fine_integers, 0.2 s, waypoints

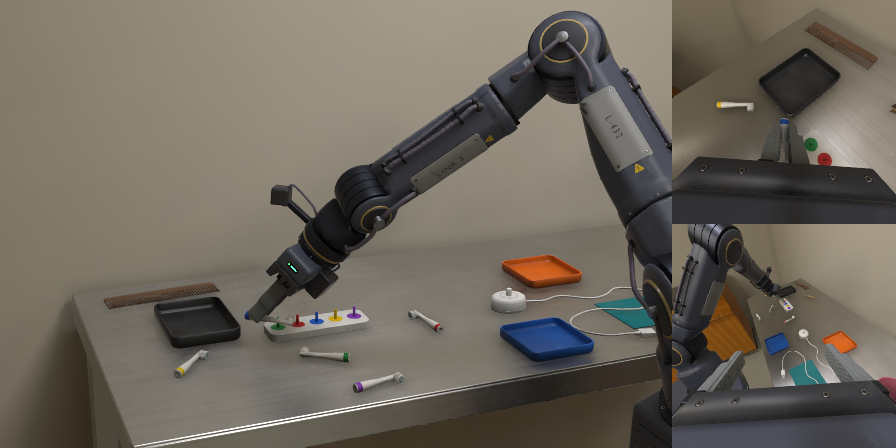R 350 -83 298, 22 86 -45, 94 -31 -13, 110. L 490 580 53, 37 53 -76, 73 -68 -12, 10. Camera -788 971 610, 89 -35 -31, -36 -93 1
34973,-8266,29764,-18426,-12142,-10066,11000,49027,58007,5323,-24440,-10025,-8144,992

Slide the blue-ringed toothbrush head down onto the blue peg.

34979,-8252,29767,-18424,-12145,-10079,11000,48878,57366,6636,-25051,-6170,-7290,0
